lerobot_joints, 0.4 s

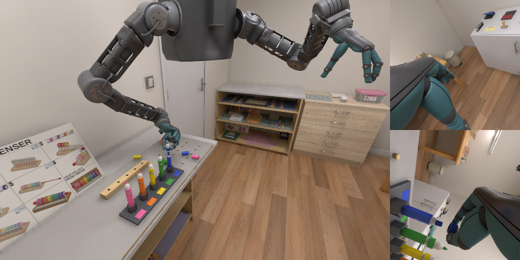R joints -10 51 -98 107 95 101 -132, 111 -265 155, 67 -67 -32, 71 70 1, 7, tips 15 31 124, 15 63 125, 7 44 65, -10 42 58. L joints 50 39 -42 118 38 -98 49, 543 168 477, 0 0 -100, -100 0 0, 96, tips 15 12 123, 21 -106 124, 4 -106 125, -13 -107 122. Torso joints 728. Base. Camera 749 -546 570, -75 50 -43, 56 83 -1
{"right_j1.pos": -10.3, "right_j2.pos": 51.3, "right_j3.pos": -97.8, "right_j4.pos": 107.2, "right_j5.pos": 94.9, "right_j6.pos": 100.5, "right_j7.pos": -131.7, "right_grip.pos": 8, "right_thumb_x.pos": 15.0, "right_thumb_y.pos": 31.0, "right_thumb_z.pos": 124.0, "right_index_x.pos": 15.2, "right_index_y.pos": 63.1, "right_index_z.pos": 125.2, "right_middle_x.pos": 6.8, "right_middle_y.pos": 43.7, "right_middle_z.pos": 65.0, "right_ring_x.pos": -9.9, "right_ring_y.pos": 42.5, "right_ring_z.pos": 57.6, "left_j1.pos": 49.8, "left_j2.pos": 39.2, "left_j3.pos": -41.9, "left_j4.pos": 117.6, "left_j5.pos": 37.7, "left_j6.pos": -97.5, "left_j7.pos": 49.3, "left_grip.pos": 100, "left_thumb_x.pos": 15.1, "left_thumb_y.pos": 12.0, "left_thumb_z.pos": 123.1, "left_index_x.pos": 21.1, "left_index_y.pos": -105.7, "left_index_z.pos": 124.2, "left_middle_x.pos": 4.0, "left_middle_y.pos": -106.2, "left_middle_z.pos": 125.3, "left_ring_x.pos": -12.5, "left_ring_y.pos": -106.9, "left_ring_z.pos": 121.5, "t1.pos": 727.8, "forward.pos": 0.0, "left.pos": 0.0, "turn_left.pos": 0.0}

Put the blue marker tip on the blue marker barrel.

{"right_j1.pos": -10.3, "right_j2.pos": 50.5, "right_j3.pos": -97.5, "right_j4.pos": 106.0, "right_j5.pos": 95.8, "right_j6.pos": 100.1, "right_j7.pos": -134.2, "right_grip.pos": 0, "right_thumb_x.pos": 15.3, "right_thumb_y.pos": 35.7, "right_thumb_z.pos": 122.8, "right_index_x.pos": 15.6, "right_index_y.pos": 57.7, "right_index_z.pos": 123.1, "right_middle_x.pos": 6.8, "right_middle_y.pos": 44.2, "right_middle_z.pos": 64.4, "right_ring_x.pos": -9.9, "right_ring_y.pos": 42.4, "right_ring_z.pos": 57.7, "left_j1.pos": 49.8, "left_j2.pos": 39.2, "left_j3.pos": -41.9, "left_j4.pos": 117.6, "left_j5.pos": 37.7, "left_j6.pos": -97.5, "left_j7.pos": 49.3, "left_grip.pos": 100, "left_thumb_x.pos": 15.1, "left_thumb_y.pos": 12.0, "left_thumb_z.pos": 123.1, "left_index_x.pos": 21.1, "left_index_y.pos": -105.7, "left_index_z.pos": 124.2, "left_middle_x.pos": 4.0, "left_middle_y.pos": -106.2, "left_middle_z.pos": 125.3, "left_ring_x.pos": -12.5, "left_ring_y.pos": -106.9, "left_ring_z.pos": 121.5, "t1.pos": 727.8, "forward.pos": 0.0, "left.pos": 0.0, "turn_left.pos": 0.0}
